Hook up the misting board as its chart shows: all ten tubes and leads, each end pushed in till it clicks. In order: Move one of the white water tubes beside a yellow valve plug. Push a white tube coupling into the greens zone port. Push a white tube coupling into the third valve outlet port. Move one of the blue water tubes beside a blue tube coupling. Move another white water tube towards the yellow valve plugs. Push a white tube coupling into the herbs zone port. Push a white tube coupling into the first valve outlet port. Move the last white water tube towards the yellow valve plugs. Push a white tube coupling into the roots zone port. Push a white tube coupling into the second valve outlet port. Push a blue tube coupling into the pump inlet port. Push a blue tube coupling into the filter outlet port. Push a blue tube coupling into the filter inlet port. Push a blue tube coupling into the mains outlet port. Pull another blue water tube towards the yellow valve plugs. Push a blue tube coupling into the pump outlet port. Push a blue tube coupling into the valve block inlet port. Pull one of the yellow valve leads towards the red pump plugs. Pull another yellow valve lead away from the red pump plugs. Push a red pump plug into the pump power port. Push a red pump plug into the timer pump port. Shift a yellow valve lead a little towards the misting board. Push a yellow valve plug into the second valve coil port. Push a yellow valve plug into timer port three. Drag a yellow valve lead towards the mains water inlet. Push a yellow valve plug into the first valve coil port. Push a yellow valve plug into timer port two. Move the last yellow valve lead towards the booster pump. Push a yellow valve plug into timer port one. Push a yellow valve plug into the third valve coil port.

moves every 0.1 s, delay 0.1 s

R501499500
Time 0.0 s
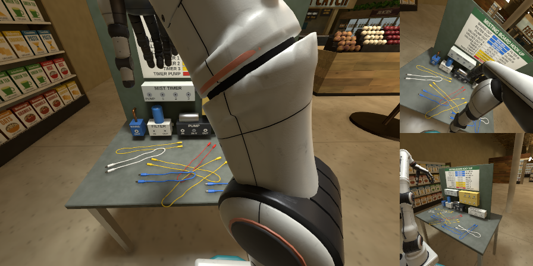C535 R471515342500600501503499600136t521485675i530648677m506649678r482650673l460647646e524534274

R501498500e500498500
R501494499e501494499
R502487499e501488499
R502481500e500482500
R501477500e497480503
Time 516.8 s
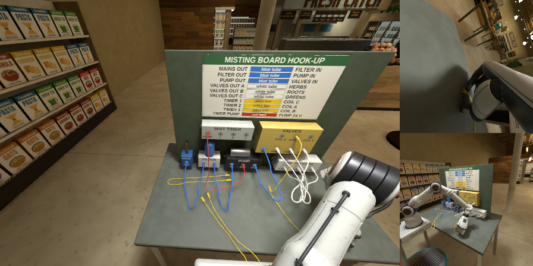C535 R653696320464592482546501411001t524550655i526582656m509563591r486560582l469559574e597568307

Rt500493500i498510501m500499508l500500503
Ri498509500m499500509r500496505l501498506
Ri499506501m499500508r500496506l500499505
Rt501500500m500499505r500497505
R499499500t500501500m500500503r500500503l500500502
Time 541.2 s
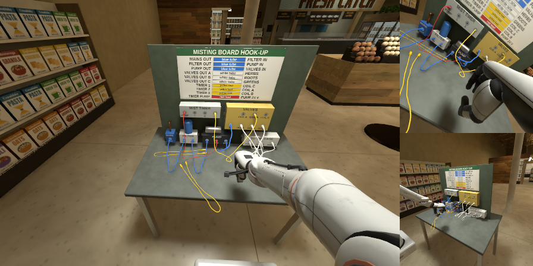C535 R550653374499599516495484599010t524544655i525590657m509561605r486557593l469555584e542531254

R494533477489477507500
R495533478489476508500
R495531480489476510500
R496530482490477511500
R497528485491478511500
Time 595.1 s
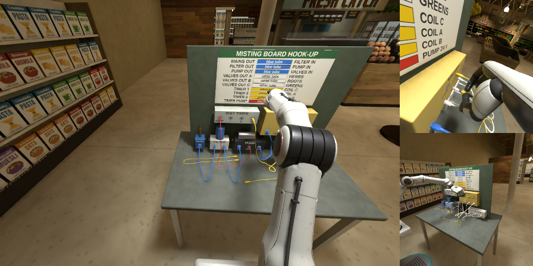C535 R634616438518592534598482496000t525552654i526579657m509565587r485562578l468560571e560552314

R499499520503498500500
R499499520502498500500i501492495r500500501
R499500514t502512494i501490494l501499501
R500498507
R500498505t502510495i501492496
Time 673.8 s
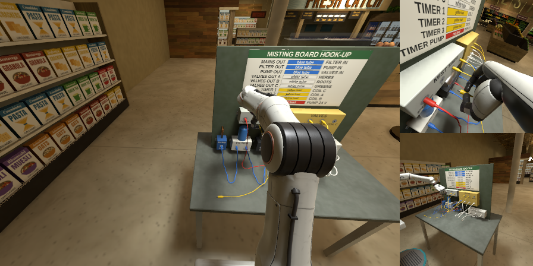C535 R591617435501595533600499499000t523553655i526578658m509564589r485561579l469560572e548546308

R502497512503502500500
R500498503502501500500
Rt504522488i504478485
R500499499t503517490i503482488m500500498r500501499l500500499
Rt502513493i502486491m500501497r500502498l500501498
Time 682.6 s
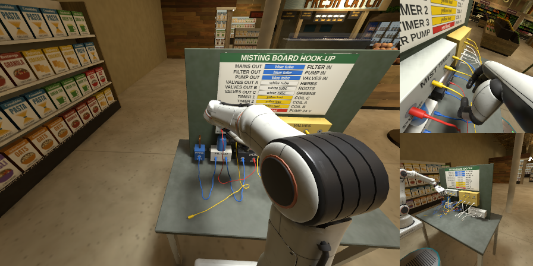C535 R554623402503595532600500491016t524540655i524593657m509562605r486557594l470555584e539534283

R488496496501496500500
R476493494502491500500
R464490492503483498500
R457489490504476497500
R453488488506473497500
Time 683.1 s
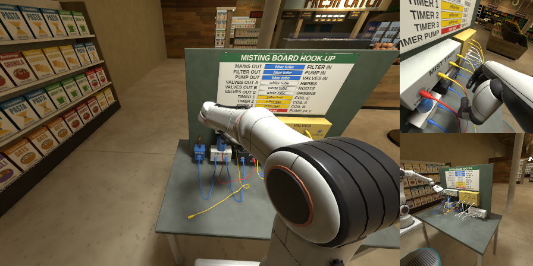C535 R542620399499593536600498509016t524540655i524593657m509562605r486557594l470555584e539532273

R452488487506472497500
R451489487506471497500
R451490488506471497500
R451491487506471498500
R452492486506472498500
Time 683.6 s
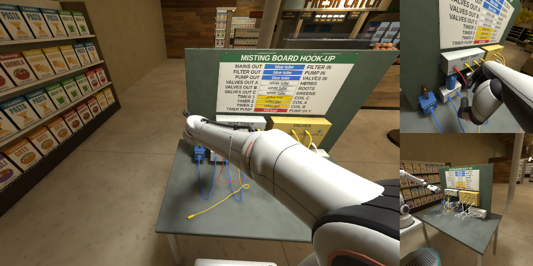C535 R514614393486590542581486557016t524540655i524593657m509562605r486557594l470555584e546531256

R453494486507472498500
R453496486506471498500
R456499485505471497500
R458501484505471497500
R462504483505471496500
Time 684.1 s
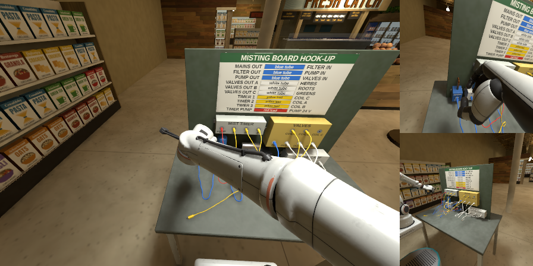C535 R488612385470587540540474588016t524540655i524593657m509562605r486557594l470555584e551532248

R467507483504472494500
R472511483503472493500
R476514483503472493500
R482519482503473492500
R487524480502473491500
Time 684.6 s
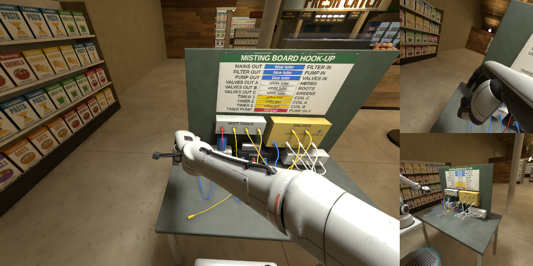C535 R471618375465589529487465593016t524540655i524593657m509562605r486557594l470555584e551532248

R495530479500473491500
R502535479499473491500
R510542478498474492500
R516547478496474492500
R522549479493477494500i500500499
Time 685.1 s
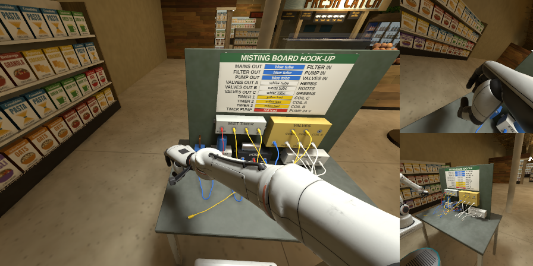C535 R471638363472595513438472573016t524540655i524593657m509562605r486557594l470555584e546531255

R527551480490480495500
R530551481489484498500
R532550482487487500500
R533550483485490502500
R533550485483494503500
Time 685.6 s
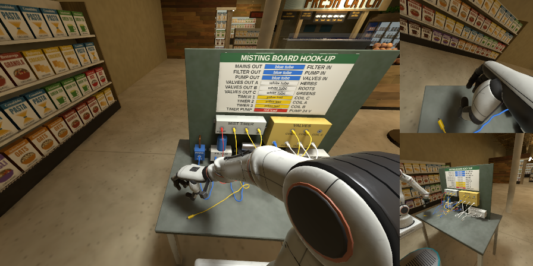C535 R485665351477596488416487553016t524540655i524593656m509562605r486557594l470555584e541534281

R530546486484500502500
R525540487486504501500
R518531489489505500500
R511522492492503499500
R505512495
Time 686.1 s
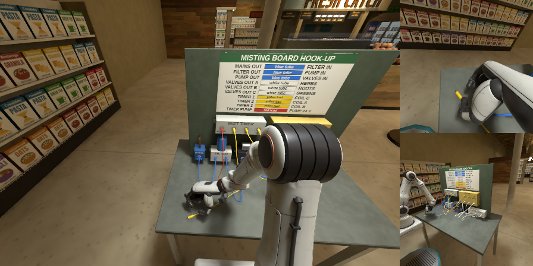C535 R498686343472589464418497557016t524540655i524593656m509562605r486557594l470555584e545543303

hold
hold
hold
R496501498500506500500t500503500i500498500
R492502497500512500500t500503499i500498499
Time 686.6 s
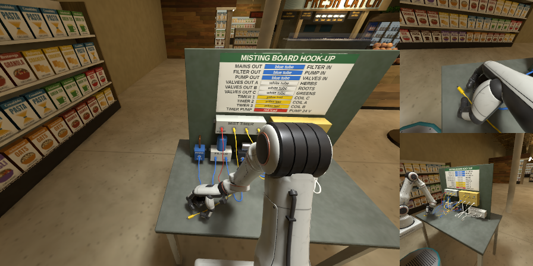C535 R498688342472589463418499558016t524540655i524593656m509562605r486557594l470555584e545543303

R490503496500513500500t501510497i502491497m500500497r500500497l500501498
R490504496500513500500t500499500i500499500m500500501r500500501l500500501
R490506496500513500500t501506498i501494498m500500499r500500499l500500499
R492507496501513500500t499497502i499502502m500500502r500500501l500500501
R496510497501508500500t500502500i500496500m500500499r500500499l500500499
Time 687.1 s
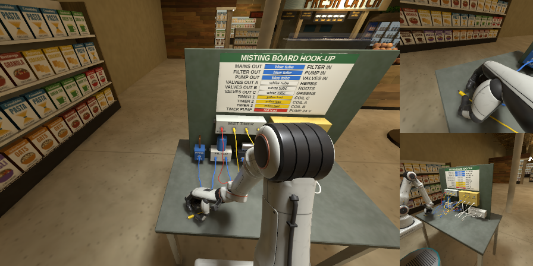C535 R492691341464588470435499576006t525547653i526586655m509562604r486557593l470556584e542541301

R499512499t499497502i499503502m500500501r500500501l500500501
R500511500t500498501
R500508499
R501504499
hold
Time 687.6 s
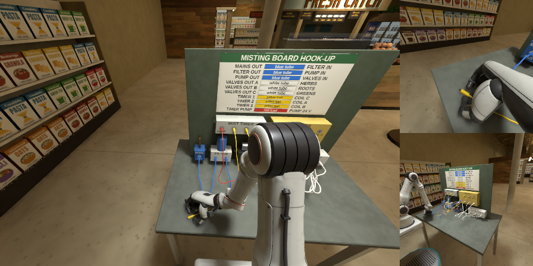C535 R491697341463588472438499579010t524544655i525589657m509561605r486557594l469556585e541544306

hold
hold
Rt500506500i501495500
hold
Ri501494500
Rt500503500i500494500
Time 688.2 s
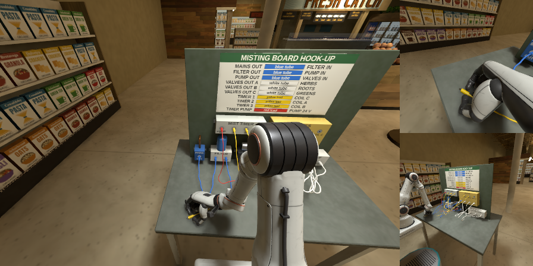C535 R491697341463589472439499579003t524549655i526585657m509561605r486557594l469556585e541544306

Ri500495500
Rt500503500i501494500
Rt500500499i500498499
Rt500502498i500497497m500501497r500500497l501500497
Ri501497497m500500495r500500496l501501496
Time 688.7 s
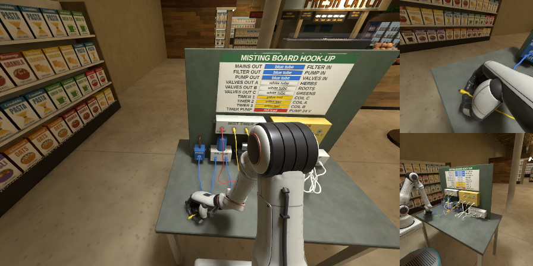C535 R491697341463589472439499579000t524550655i526580657m509561605r486557594l469556584e541544306

R500501499t501504498i501496498r500500496
Rm500500495r500500496l501501496
Rm500500496r500500496
Rm500500496r500501496l501501497
Rm500500496r500501496l500501497
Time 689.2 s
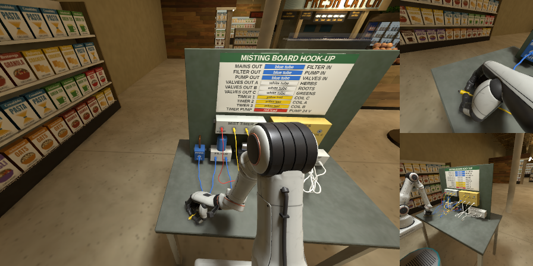C535 R491697341463589472439499579000t525552654i526579656m509562597r486557587l470557578e541544306

Rm500500496r500501496l500501497
Rm500500496r499501496l500501497
Rm500501496l500501497
Ri500497499r499502498
Rm500502498r500502498
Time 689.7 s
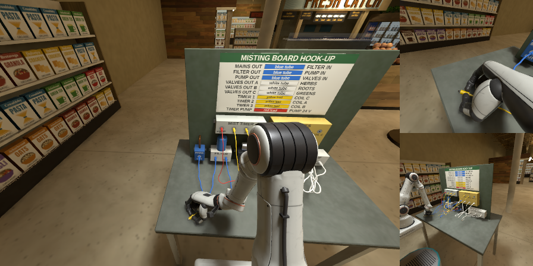C535 R491697341463589472439499579000t525552654i526579656m509563590r486559581l469559573e541544306

R500499499t501509497i501492497m500501502r500501500l500499501
R501498500t502516493i503485492m500500503r500500502
R501495500t503522489i504480488m500500501r500501501
R500489500t503518491i504483490m500500498r500501498l501501499
R500476502t502514493i503485492m500501496r500501497l500501498
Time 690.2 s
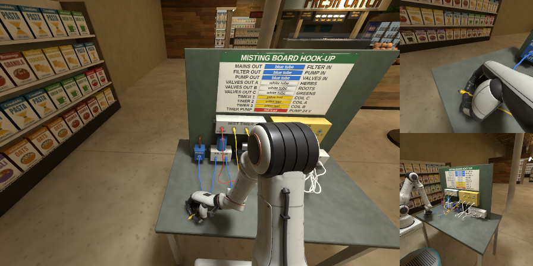C535 R491695341463589472439499579000t525553654i526579657m509564591r486560581l469558574e541543303

R499460506500501500500t501511495i502488494r499501497l500501498
R499450511t502514493i503486492
R498446515500501500500t502516492i503484491r500501500
R498446517499501500500t503519490i504482489m500500501
R497447518499501500500t503521489i502480488l501500501
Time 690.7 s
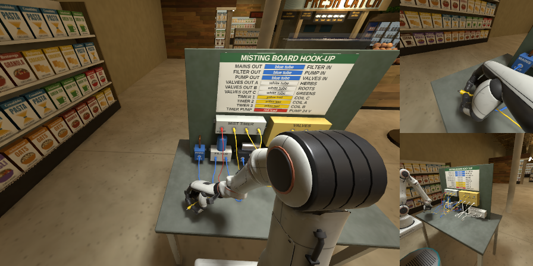C535 R491672346462589474440499580000t525552655i530578657m509564588r486561579l468560571e542533279

R497448519500501500500t503523487i501478485
R498448519500501500500i505478486
R498448520499501500500
R498448520499502500500
R497449520
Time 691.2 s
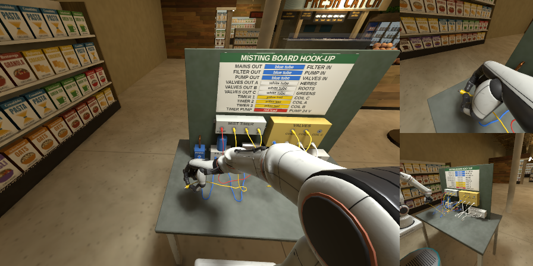C535 R489644357462589474443500582000t524553655i526578657m509564589r486562579l469560572e543531263

R497448520500501500500
R498452519500502500500
R498457518500502501500
R498468513500501501500
R499479508
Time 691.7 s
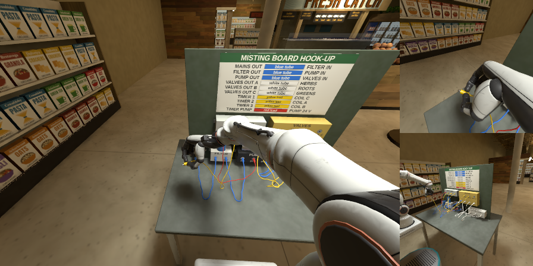C535 R487618367461589475446500584000t524553655i526578657m509564589r486562579l469560572e544531260

R500489504t504521489i504480488
R500496501t504520489i504481488
Rt503516492i503485491m500500499r499501498l500500499
Rt503511494i502489493m500501498
Rt502510495i501490494m500500499
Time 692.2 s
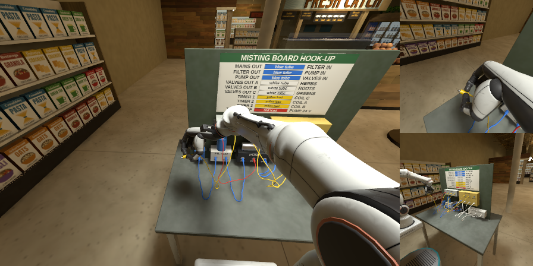C535 R487614368461589475446500584000t524553655i527578657m509564588r485562578l468560571e544531261

Rr500499500
hold
R502499500
Rt503511495m500500501r500500501l501500501
hold
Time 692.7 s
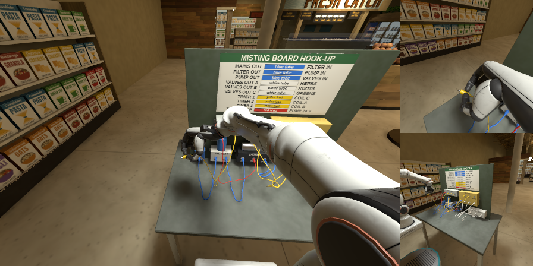C535 R487614369461589475446500584000t524552655i526578657m509564587r486561578l468560571e544531261

hold
hold
B498496500
B495487500
B491476500
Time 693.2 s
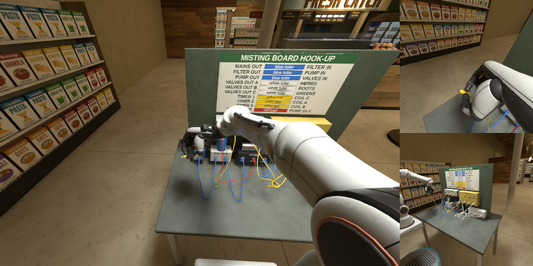C535 R487615369461589475446500584000t525552655i526578657m509564588r486561579l468560572e545531260

B488466500
B484458499
B481450499
B479444500
B478441500
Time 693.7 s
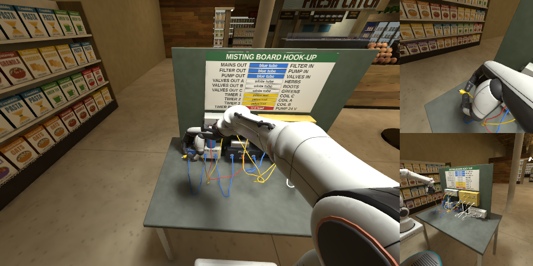C535 R488614369461589475446500584000t525552655i526578657m509564588r486561579l468560572e547531260

B477439499
B476438499
B478441500
B479445500
B481451499
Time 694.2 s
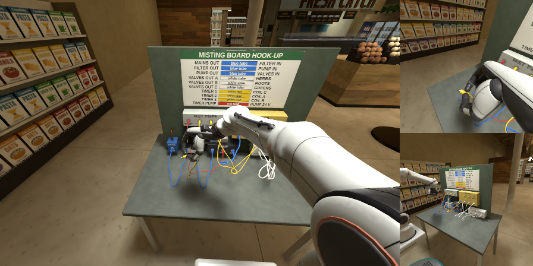C535 R487614369461589475446499584000t525552655i526578657m509564588r486561579l468560572e546531260

B484458499
B488467500
R499500500 B492478500
B495488500
hold
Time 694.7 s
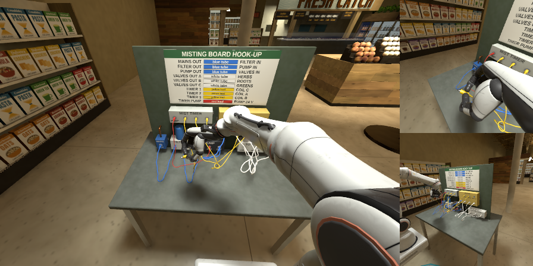C535 R487614369461589476446499584000t525552655i526578657m509564588r486561579l468560572e543531261

hold
hold
hold
hold
hold
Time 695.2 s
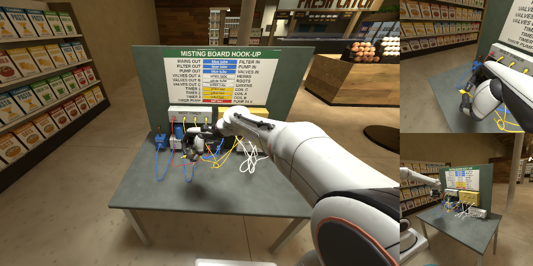C535 R487615369461589475446500584000t525552655i526578657m509564588r486561579l468560572e544531261

hold
hold
R508499502501504501500
R517500505502509503500
R526499508505516505500
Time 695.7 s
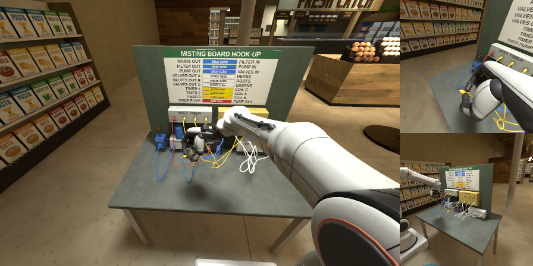C535 R489614370459589478449498586000t525552655i526578657m509564588r486561579l468560572e544531259

R532500510508522506500
R537500511509525505500t502512494i502489494
R539502513509526504500t503514493i503487493m500500501
R540502515509527503500t503517491i503485491
R543502517508528501500t503519490i503483490
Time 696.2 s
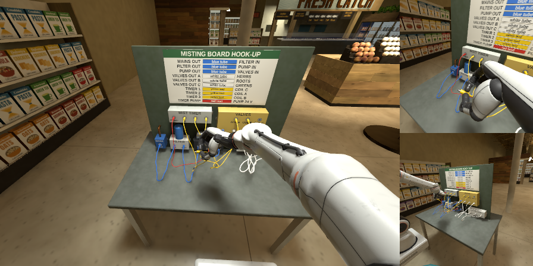C535 R506615378447584511490481598000t525552655i527578657m509564589r486561579l468560572e542533243

R545501519506528499500t504521488i504481488
R547501521505528499500t504523487i504479486
R549502523503528498500
R548501523501527497500
R535500518500520497500
